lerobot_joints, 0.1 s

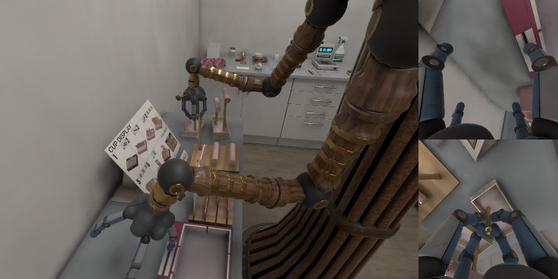R joints 77 32 -77 104 33 -108 91, 581 -428 119, 0 -1 -100, 14 -99 1, 21, tips 0 -20 179, 21 0 178, 0 20 179, -20 0 179. L joints 78 -10 -60 120 -4 -87 -7, 604 338 118, 46 8 -88, -86 -22 -47, 195, tips 0 110 179, 110 0 179, 0 -110 179, -110 0 179. Torso joints 542. Base. Camera 352 667 719, 11 -82 -56, -99 -14 2
{"right_j1.pos": 76.7, "right_j2.pos": 32.2, "right_j3.pos": -77.0, "right_j4.pos": 103.6, "right_j5.pos": 32.8, "right_j6.pos": -108.2, "right_j7.pos": 91.2, "right_grip.pos": 11, "right_thumb_x.pos": 0.0, "right_thumb_y.pos": -20.0, "right_thumb_z.pos": 178.8, "right_index_x.pos": 20.6, "right_index_y.pos": -0.3, "right_index_z.pos": 178.5, "right_middle_x.pos": -0.1, "right_middle_y.pos": 20.3, "right_middle_z.pos": 178.7, "right_ring_x.pos": -19.8, "right_ring_y.pos": -0.3, "right_ring_z.pos": 179.0, "left_j1.pos": 77.9, "left_j2.pos": -10.3, "left_j3.pos": -60.4, "left_j4.pos": 119.8, "left_j5.pos": -4.2, "left_j6.pos": -86.6, "left_j7.pos": -7.1, "left_grip.pos": 100, "left_thumb_x.pos": 0.0, "left_thumb_y.pos": 109.8, "left_thumb_z.pos": 178.8, "left_index_x.pos": 109.8, "left_index_y.pos": 0.0, "left_index_z.pos": 178.8, "left_middle_x.pos": 0.0, "left_middle_y.pos": -109.8, "left_middle_z.pos": 178.8, "left_ring_x.pos": -109.8, "left_ring_y.pos": 0.0, "left_ring_z.pos": 178.8, "t1.pos": 541.5, "forward.pos": 0.0, "left.pos": 0.0, "turn_left.pos": 0.0}

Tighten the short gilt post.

{"right_j1.pos": 78.4, "right_j2.pos": 37.5, "right_j3.pos": -82.8, "right_j4.pos": 103.6, "right_j5.pos": 38.4, "right_j6.pos": -104.8, "right_j7.pos": 70.0, "right_grip.pos": 11, "right_thumb_x.pos": 0.0, "right_thumb_y.pos": -20.1, "right_thumb_z.pos": 178.8, "right_index_x.pos": 20.7, "right_index_y.pos": -0.3, "right_index_z.pos": 178.5, "right_middle_x.pos": -0.1, "right_middle_y.pos": 20.8, "right_middle_z.pos": 178.8, "right_ring_x.pos": -20.0, "right_ring_y.pos": -0.3, "right_ring_z.pos": 179.0, "left_j1.pos": 77.9, "left_j2.pos": -10.3, "left_j3.pos": -60.3, "left_j4.pos": 119.7, "left_j5.pos": -4.2, "left_j6.pos": -86.5, "left_j7.pos": -7.2, "left_grip.pos": 100, "left_thumb_x.pos": 0.0, "left_thumb_y.pos": 109.8, "left_thumb_z.pos": 178.8, "left_index_x.pos": 109.9, "left_index_y.pos": 0.0, "left_index_z.pos": 178.8, "left_middle_x.pos": 0.0, "left_middle_y.pos": -109.9, "left_middle_z.pos": 178.8, "left_ring_x.pos": -109.9, "left_ring_y.pos": 0.0, "left_ring_z.pos": 178.8, "t1.pos": 542.1, "forward.pos": 0.1, "left.pos": 0.1, "turn_left.pos": 0.0}
